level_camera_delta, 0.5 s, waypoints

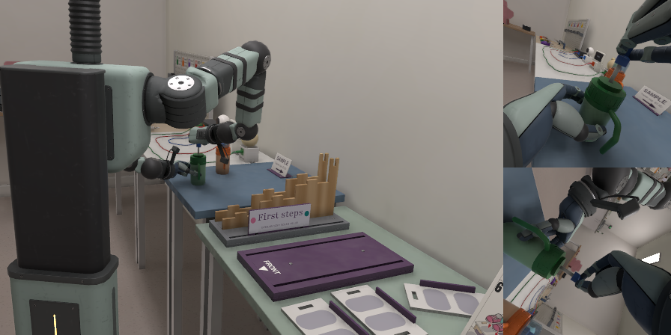R -163 361 1528, -5 37 93, -100 -5 -3, 0, tips 14 33 104, 13 48 105, 5 38 53, -9 36 47. L -171 471 1530, 89 34 31, 33 0 -94, 47, tips 13 -9 104, 19 -69 105, 5 -69 105, -9 -36 47. Base. Camera 516, 1 28 96, 100 -5 0

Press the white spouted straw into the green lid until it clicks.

R500533499500500507500t504526487i506474486m500500500r500500499 L500499500500500501485t503470493i500515498m500516496r500500500 B500500500
